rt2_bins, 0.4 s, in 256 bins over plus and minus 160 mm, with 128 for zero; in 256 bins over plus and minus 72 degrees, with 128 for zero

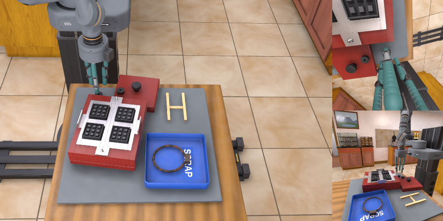R 323 84 932, 0 0 -100, 48 -88 1, 40. Base. Camera 1354 245 1895, -68 6 -73, 4 100 5

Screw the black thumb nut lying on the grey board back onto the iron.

0 127 127 107 128 128 128 175 128 128 128
